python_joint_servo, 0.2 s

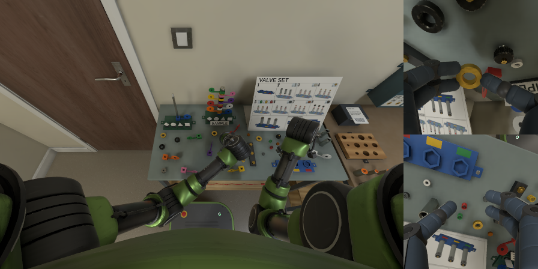R joints 20 -3 137 -29 -102 -147, 383 -389 911, 0 0 -100, -38 93 0, 38, tips 0 -28 146, 12 27 147, -12 27 147. L joints -54 12 97 -43 -90 -72, 471 -171 822, 35 -37 -86, 65 76 -6, 22, tips 0 20 128, 12 -20 130, -12 -20 130. Torso joints 562. Base. Head 0 60. Camera 99 -1 1551, 50 0 -87, 0 -100 0
right.servo_j([0.356, -0.056, 2.383, -0.503, -1.778, -2.558])
right.gripper.move(0.038)
right.move_thumb(0.000, -0.028, 0.146)
right.move_index(0.012, 0.027, 0.147)
right.move_middle(-0.012, 0.027, 0.147)
left.servo_j([-0.940, 0.202, 1.697, -0.744, -1.567, -1.251])
left.gripper.move(0.022)
left.move_thumb(0.000, 0.020, 0.128)
left.move_index(0.012, -0.020, 0.130)
left.move_middle(-0.012, -0.020, 0.130)
torso.move(0.562)
base.move(0.000, 0.000, 0.000)
head.move(-0.001, 1.047)

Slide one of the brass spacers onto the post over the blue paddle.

right.servo_j([0.356, -0.056, 2.382, -0.503, -1.777, -2.558])
right.gripper.move(0.037)
left.servo_j([-0.862, 0.109, 1.851, -0.632, -1.639, -0.781])
left.gripper.move(0.008)
left.move_thumb(0.000, 0.013, 0.125)
left.move_index(0.012, -0.013, 0.127)
left.move_middle(-0.012, -0.014, 0.128)
